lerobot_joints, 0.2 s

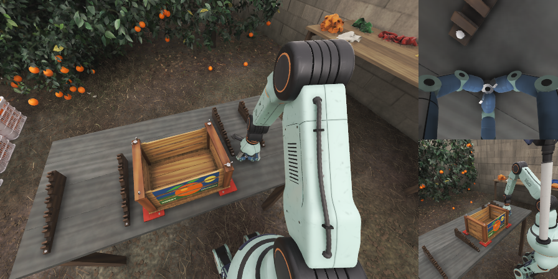R joints 17 38 114 6 21 59, 406 -136 0, 0 0 -100, 15 -99 0, 12, tips 0 -15 133, 13 8 133, -10 6 132. Torso joints 277. Base. Head -18 52. Camera 44 186 721, 59 -20 -79, -32 -95 0
{"j1.pos": 17.3, "j2.pos": 37.7, "j3.pos": 113.8, "j4.pos": 6.2, "j5.pos": 21.1, "j6.pos": 58.6, "grip.pos": 8, "thumb_x.pos": 0.0, "thumb_y.pos": -15.4, "thumb_z.pos": 132.8, "index_x.pos": 12.6, "index_y.pos": 7.6, "index_z.pos": 132.6, "middle_x.pos": -10.2, "middle_y.pos": 6.0, "middle_z.pos": 132.4, "t1.pos": 277.3, "forward.pos": 0.0, "left.pos": 0.0, "turn_left.pos": 0.0, "pan.pos": -18.5, "tilt.pos": 51.9}

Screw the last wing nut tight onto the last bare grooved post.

{"j1.pos": 17.3, "j2.pos": 37.7, "j3.pos": 113.8, "j4.pos": 6.2, "j5.pos": 21.1, "j6.pos": 58.6, "grip.pos": 0, "thumb_x.pos": 0.0, "thumb_y.pos": -10.8, "thumb_z.pos": 130.8, "index_x.pos": 8.2, "index_y.pos": 4.6, "index_z.pos": 130.8, "middle_x.pos": -8.3, "middle_y.pos": 4.9, "middle_z.pos": 130.6, "t1.pos": 277.4, "forward.pos": -0.1, "left.pos": 0.0, "turn_left.pos": 0.0, "pan.pos": -18.4, "tilt.pos": 51.9}
